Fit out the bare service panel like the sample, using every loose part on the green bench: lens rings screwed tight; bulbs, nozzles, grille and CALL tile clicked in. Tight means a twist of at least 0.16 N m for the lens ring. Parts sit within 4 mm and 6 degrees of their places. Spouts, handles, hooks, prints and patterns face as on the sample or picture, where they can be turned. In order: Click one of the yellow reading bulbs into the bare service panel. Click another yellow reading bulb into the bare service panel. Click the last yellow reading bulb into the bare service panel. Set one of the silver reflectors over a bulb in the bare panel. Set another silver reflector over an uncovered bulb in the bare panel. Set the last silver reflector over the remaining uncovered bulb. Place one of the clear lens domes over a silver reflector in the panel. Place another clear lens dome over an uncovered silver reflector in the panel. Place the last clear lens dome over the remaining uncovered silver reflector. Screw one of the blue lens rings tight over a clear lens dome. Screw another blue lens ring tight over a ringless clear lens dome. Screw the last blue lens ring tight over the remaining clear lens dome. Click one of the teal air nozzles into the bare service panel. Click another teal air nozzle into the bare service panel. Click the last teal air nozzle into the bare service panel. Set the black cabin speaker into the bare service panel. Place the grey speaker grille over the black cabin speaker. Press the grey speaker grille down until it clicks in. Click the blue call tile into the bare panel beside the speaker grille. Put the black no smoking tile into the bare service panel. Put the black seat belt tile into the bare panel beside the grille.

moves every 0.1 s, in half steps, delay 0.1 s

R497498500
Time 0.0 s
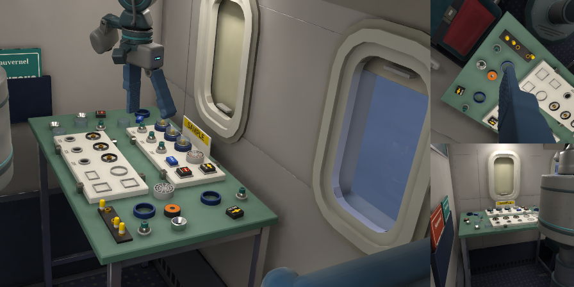C524 R466603520500600500421500562090e405466528

R494500512500496500500
R490502533500488500500
R486506567500478500500
R480510599500468500500
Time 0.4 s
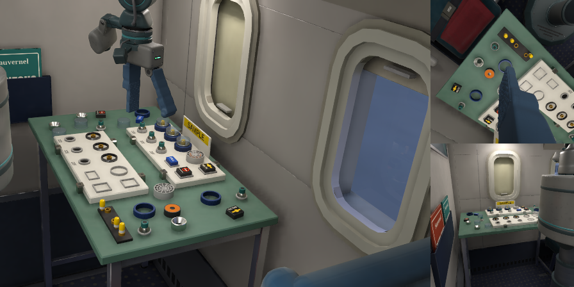C524 R465604526500600500417500556090e405466531

R477514624500458500500
R474516635502454499500
R473518637502452499500
R473518637503452501500
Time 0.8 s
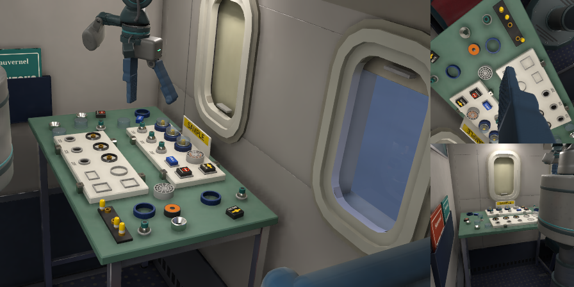C524 R461607552500600499404501528090e405466543

R474516639502452501500
R475516640502454500500
R475518638502454500500
R474518639502452500500
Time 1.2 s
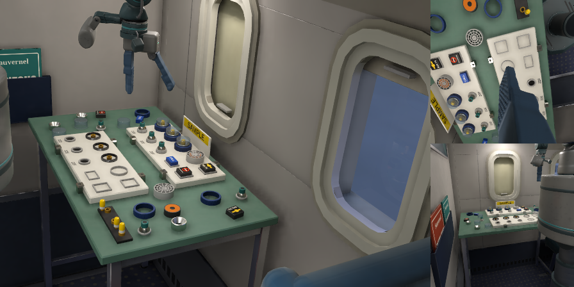C524 R456611579500600499400500496090e405469558

R475518639502452500500
R475516640502452500500
R475518640504454501500
R475518641504452501500
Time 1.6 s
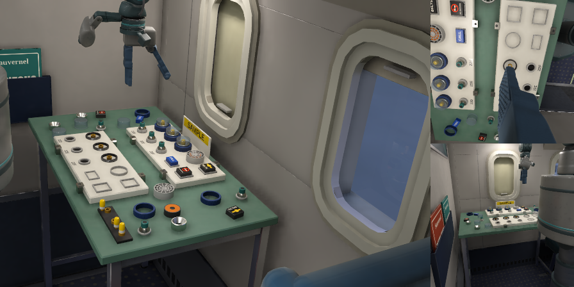C524 R451615607500600499407500464090e405475574

R477518639502452501500
R477516640502452501500
R475516636503454499500
R476516632503456500500
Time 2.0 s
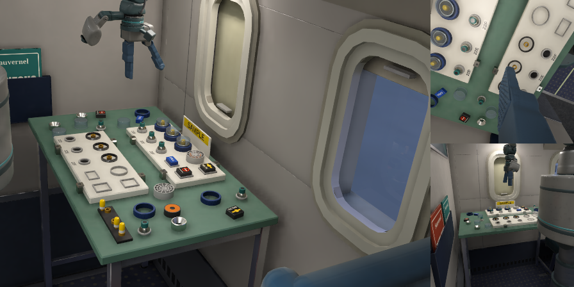C524 R447619635500600499423499436090e403483589

R480514611503464500500
R487510582503472500500
R492504545503484500500
hold
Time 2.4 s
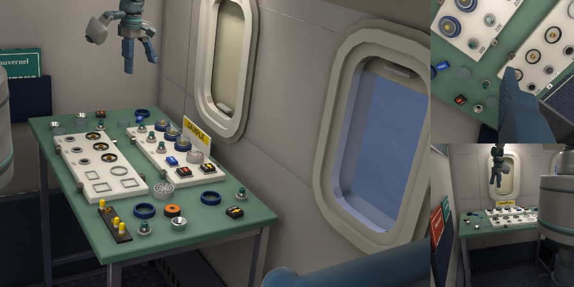C524 R443622653500600499438499422090e401491599

R498498501
hold
hold
hold
hold
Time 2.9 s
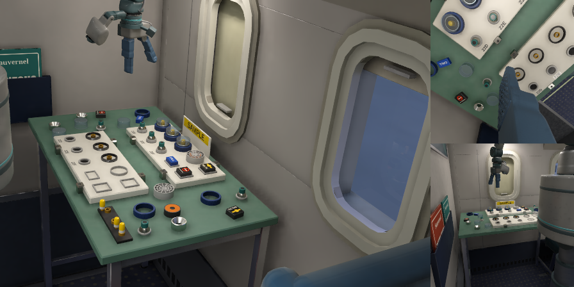C524 R443622653500600500438500421090e402491599

R498494497
hold
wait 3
E510504
E535514
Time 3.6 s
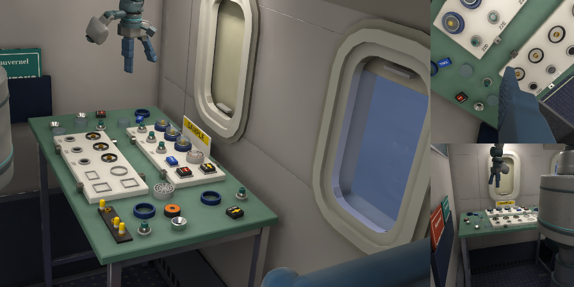C524 R443621653500600500438500422090e401490599

E566526
E588534
E588535
E565526
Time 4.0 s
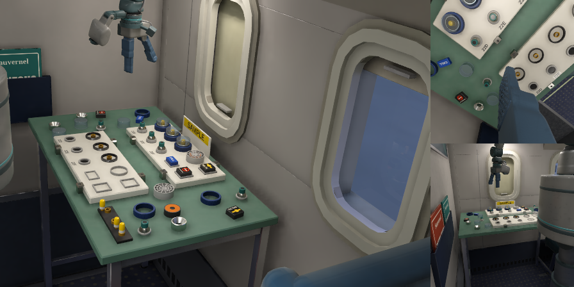C524 R443621653500600500438500422090e401490599

hold
hold
hold
hold
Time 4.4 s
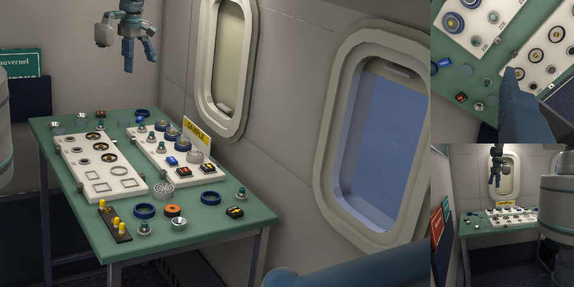C524 R443621653500600500438500422090e401490599

hold
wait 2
B501503493
B505511480
B509520462
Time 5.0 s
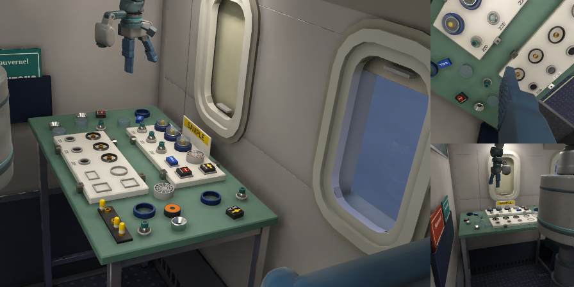C524 R445621652500600500436500423090e402490599

R498498501 B514528447
B517534435
B519538427
B519538424
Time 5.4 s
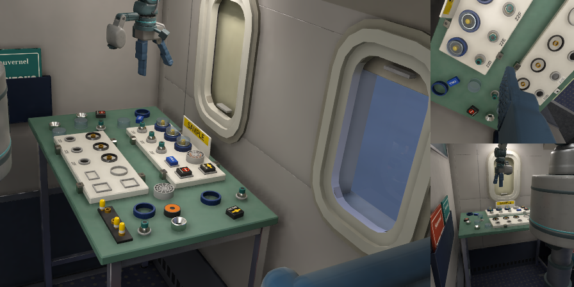C524 R459621647500600500424500435090e407491602

B519537427
B517534434
B514528446
B510520461
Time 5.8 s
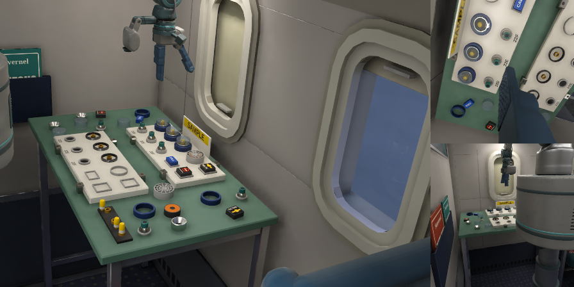C524 R473621639500600500414500450090e414490603

B505511479
hold
hold
hold
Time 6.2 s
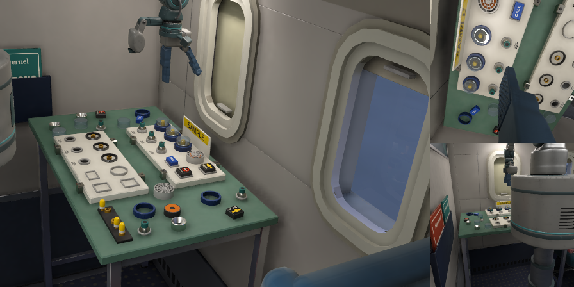C524 R475621636500600500412500453090e415490603

hold
hold
R498500499
R496506498e504516502
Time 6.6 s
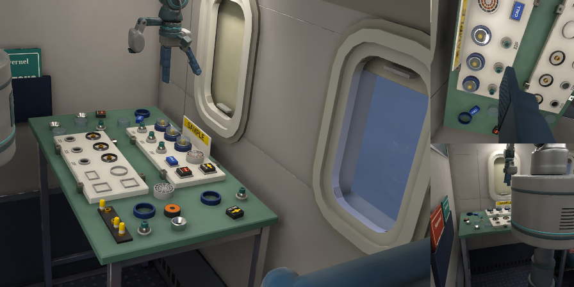C524 R475621636500600500412500453090e415490603

R496518498e504526502
R498530499e504540502
R498538499e504546502
R498548499e505554503
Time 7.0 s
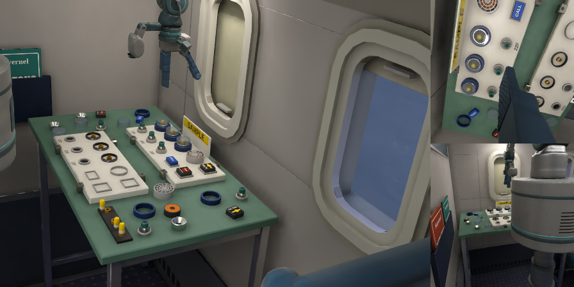C524 R475627636500600500412500453090e415496603

R498554499e507556504
R498550499e507554504
R498544499e504550502
R498540499e502548501
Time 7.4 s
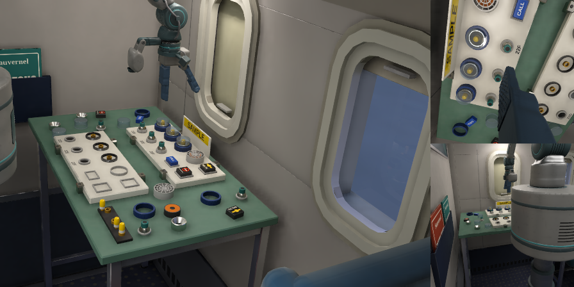C524 R475638636500600500412500453090e415506603

R498542499e504550502
R498540499e504548502
R498542499e504548502
R498540499e504548502
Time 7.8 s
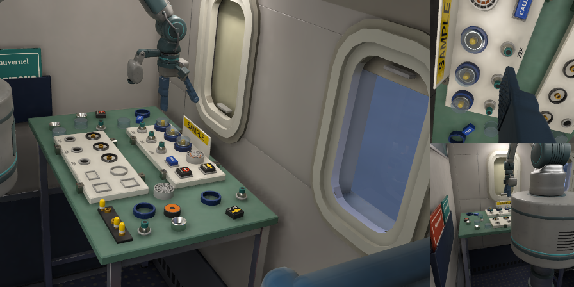C524 R475646636500600500412500453090e415515604

R498540499e502548501
R498540499e502548501
R498540499e502548501
R498540499e504548502
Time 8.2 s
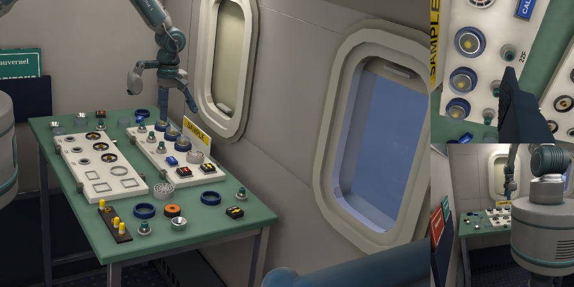C524 R475655636500600500412500453090e415524603

R498538499e502548501
R498542499e504550502
R498542499e504550502
R498544499e504550502
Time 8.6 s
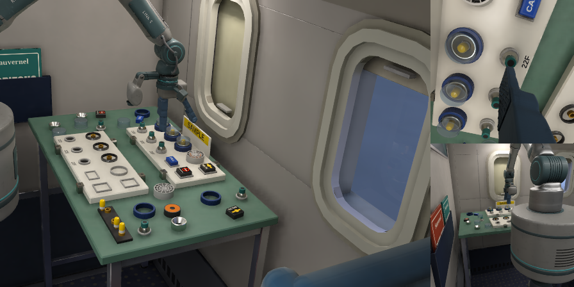C524 R475664636500600500412500453090e415533603

R498542499e504550502
R498542499e504550502
R498540499e502548501
R498538499e502548501
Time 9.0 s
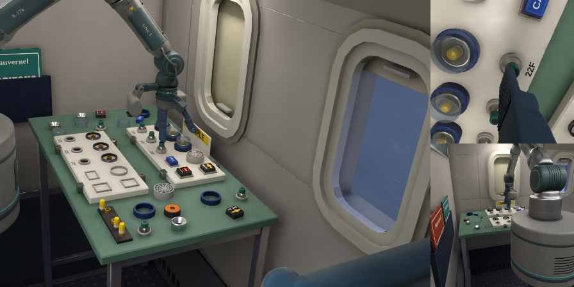C524 R475671636500600500412500453090e415541603

R498546499e504550502
R498552499e507546504
R498554499e512538504
hold
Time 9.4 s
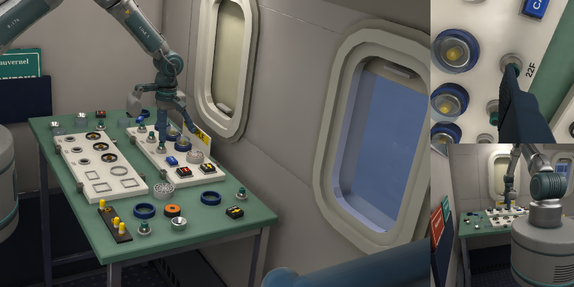C524 R475671636501600499412500453090e413545602

hold
hold
R496532498
R494514490502502501460
R481502451502510501460
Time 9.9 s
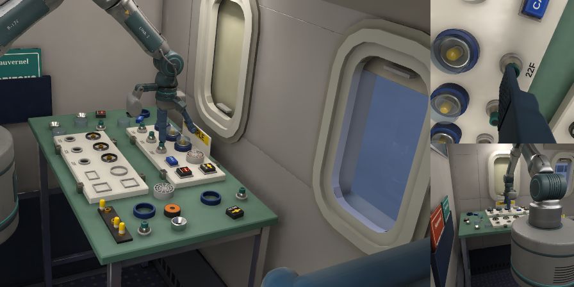C524 R475671636500600499412500453090e412544602

R464496406502518501460
R449498371502526501500
R449504364501528503460
R449510371499528502477
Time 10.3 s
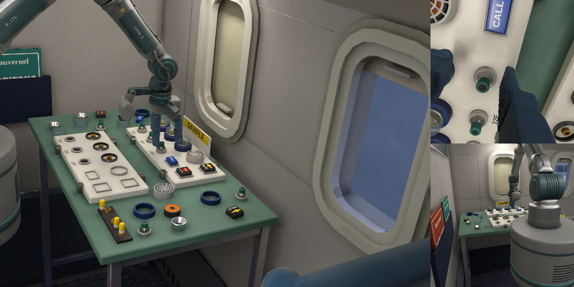C524 R469671619500600501406500465045e409536591

R451512373499526504500
R450510372499528502500
R450510372500528502500
R448512371498528502500
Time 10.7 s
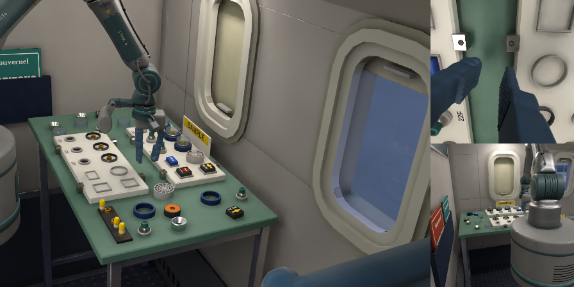C524 R460674594499600502401499483027e407531578

R450512373497526504500
R452512375498526504500
R453512375498526502500
R451512377498528502500
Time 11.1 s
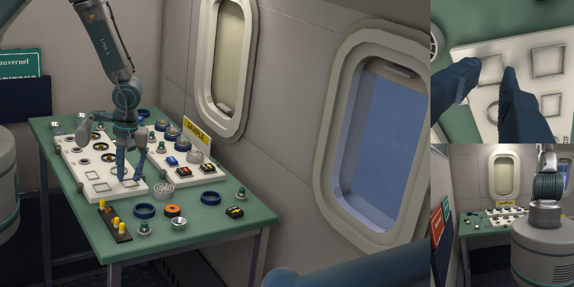C524 R450677568497600502400497501027e406529564

R454512384498526502500
R462510407496520502500
R473508435496514501500
R485504468
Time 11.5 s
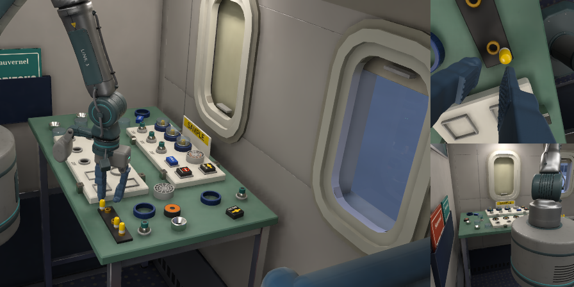C524 R442679547496600502402496517027e405529552

hold
R498498498
hold
hold
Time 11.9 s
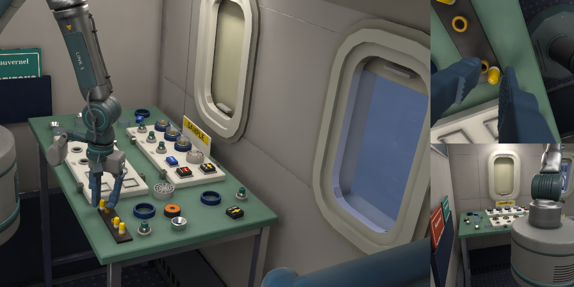C524 R442680545497600501402496519027e405529552

R500498498
R502500498
R500500498
R498500498
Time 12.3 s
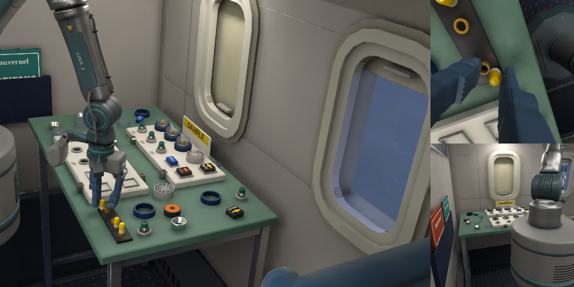C524 R442680544497600501402496519027e405529551

R498500498
R500500500500500500492
R502500500
R502498500
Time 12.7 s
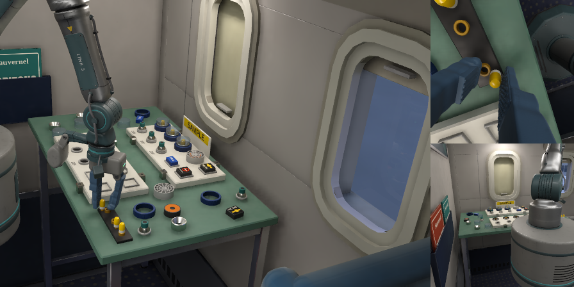C524 R442680544496600501402496519019e405530551

R500498500
hold
R498498502498500498491
hold
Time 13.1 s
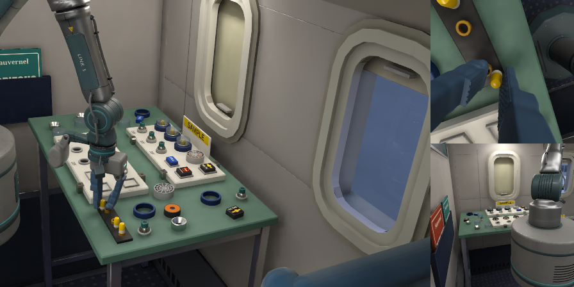C524 R443680544497600501402497519013e406530551

R498498500500500500500
hold
hold
hold
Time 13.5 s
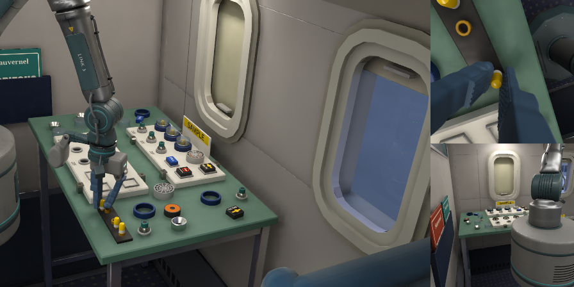C524 R443680544496600501402496519013e406530551

hold
hold
R498498502
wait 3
R496476503
R496456509
R486450545
R474460587
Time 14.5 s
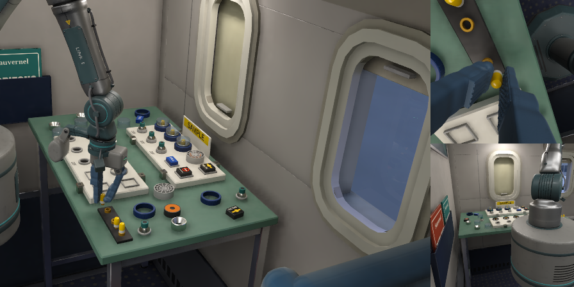C524 R442674547497600501402497519013e400526554

R466476617
R465486625
R464494627
R464496629
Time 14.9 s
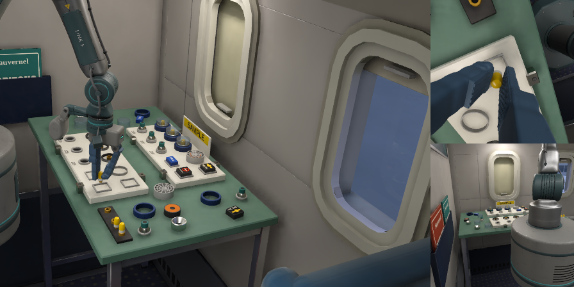C524 R435671571497600500402497519013e395522568

R464496629
R464498629
R464498629
R464498629
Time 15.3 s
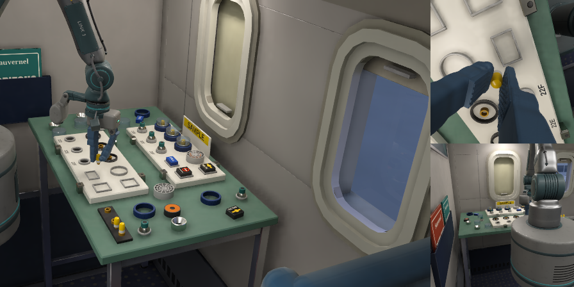C524 R429671596497600500402497519013e391521582

R464496629
R464498629
R466498631
R466498631
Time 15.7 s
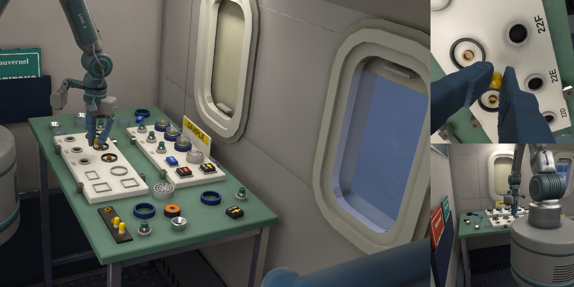C524 R422671622497600500402497519013e387523596

R468500627
R468502618502500500500
R475508592
R484512564
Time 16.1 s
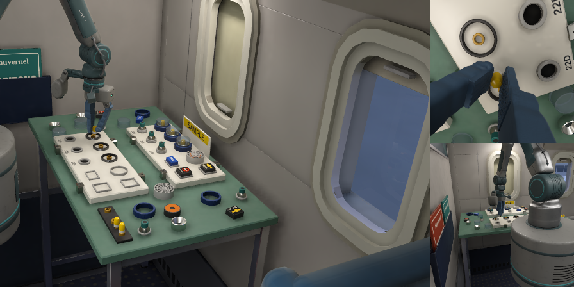C524 R415671645497600500402498519013e383526608

R492508530
R498502511
hold
hold
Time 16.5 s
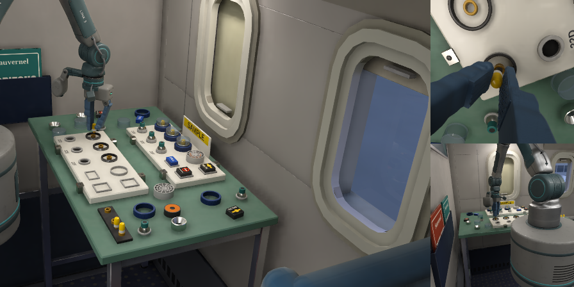C524 R414673650497600501402497519013e383528611

hold
hold
R501498496
hold
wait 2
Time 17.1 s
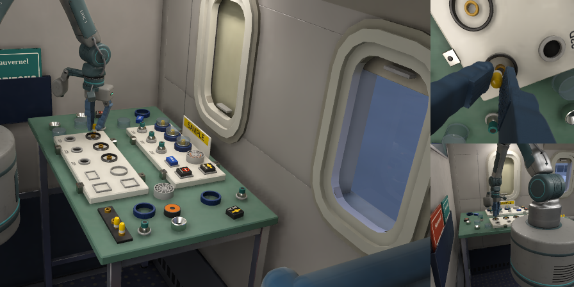C524 R415673649497600501402497519013e384528611

R496498499500500498490
R492498500
R492498500498500498500
R494500499498500498500
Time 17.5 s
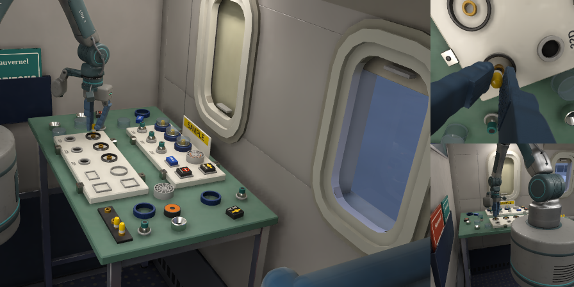C524 R414673650498600500402498519012e383528611

R498508498
R498516498
R500518498
R500514498
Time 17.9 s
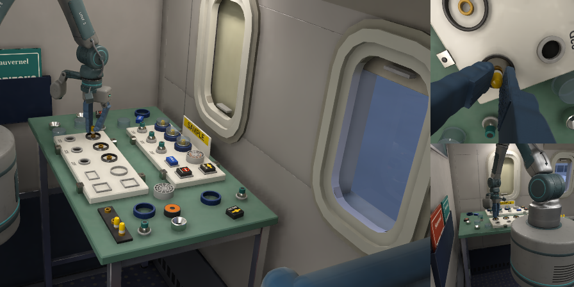C524 R413676650498600499402499520012e384529613

R500510498
R498512498
R498516498
R498520498
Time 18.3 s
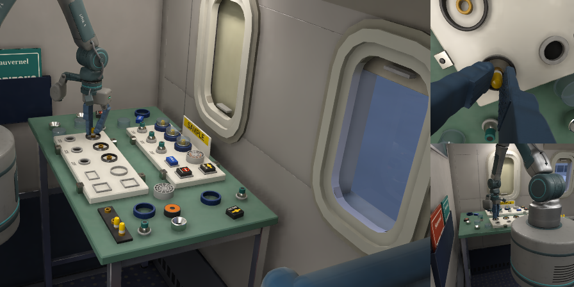C524 R413676650499600499402499520012e384530614

hold
hold
hold
R500510498
R500502498
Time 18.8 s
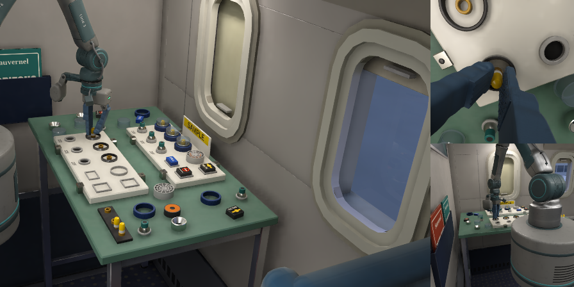C524 R413677650499600500402499519012e384530614

R500498498
R500494498
hold
hold
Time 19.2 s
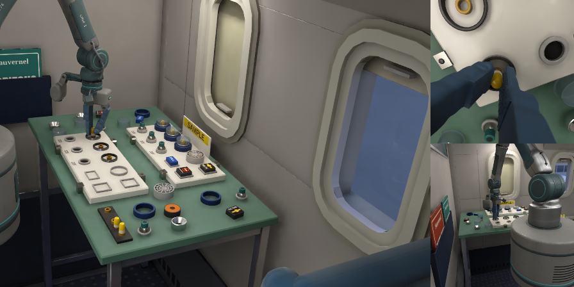C524 R413677650498600499402498519012e384530613

R500496498500500498510
R498496498500500498509
hold
R496496499500500500500
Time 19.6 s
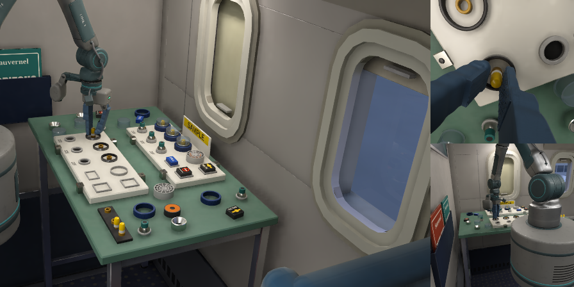C524 R413676650499600499402499519021e384530614

R495496497
hold
hold
R500498498
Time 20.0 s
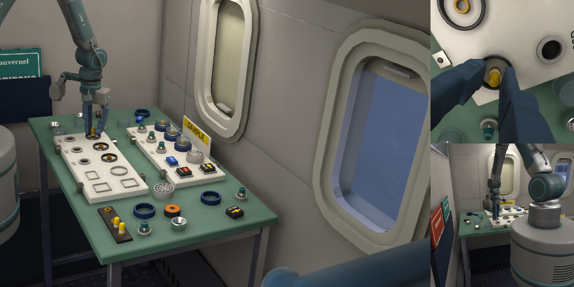C524 R413676650499600499402499519021e384529613

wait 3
R500476498
R502456491500500500506
R513444461500494500500
R524452424500490500500
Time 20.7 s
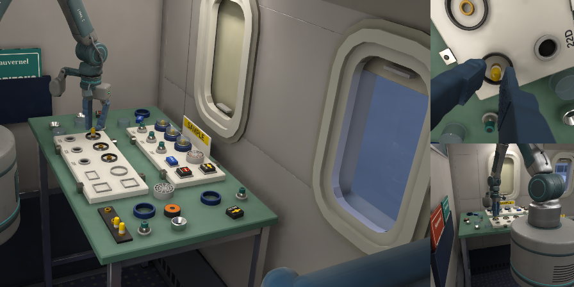C524 R414670648499600499402499518021e381525608

R533468392500484502500
R537486379500482502500
R538498372500482500500
R538502372498482500500
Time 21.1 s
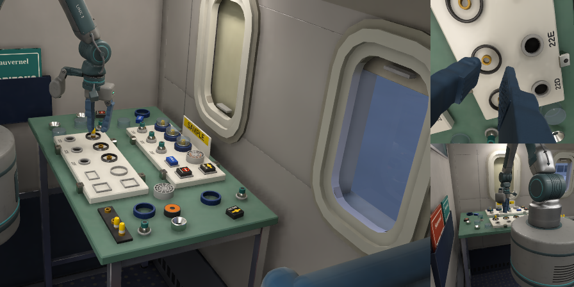C524 R421666625498600500400498507027e383520595

R540502373498482500500
R540502373498482500500
R540502372498482500500
R540500371498482498500
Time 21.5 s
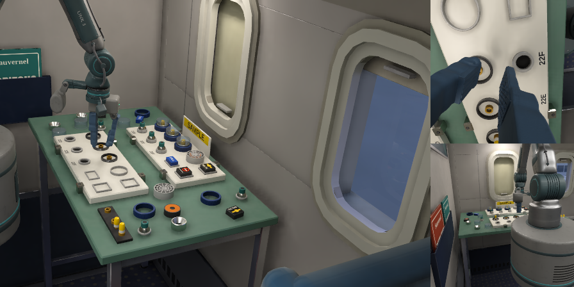C524 R429666600497600500400497494027e388519582

R540502372498482498500
R538502373498482500500
R540502374498480500500
R542502373498480500500
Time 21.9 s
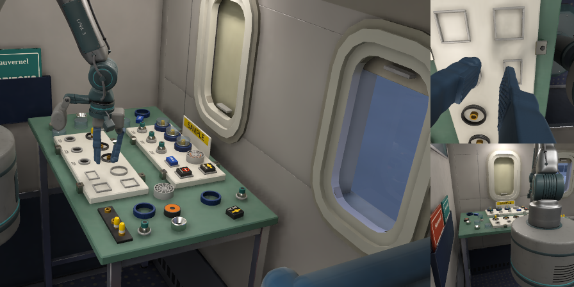C524 R438667575497600500402497481027e392520569

R541502373498482500500
R539502374498482500500
R539502374496482499500
R539502374496482499500
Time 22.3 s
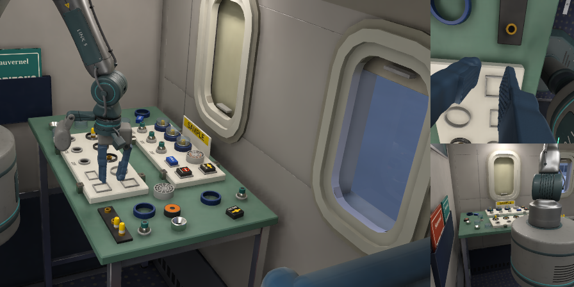C524 R446667549497600500405497469027e397523557

R541508377498482499500
R538512384498482499500
R529520412498486499500
R516522444
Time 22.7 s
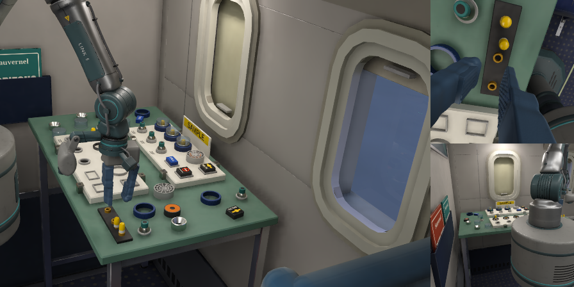C524 R453670527497600500409497458027e402528545

R507516475
R502506490498498499500
hold
R497498501
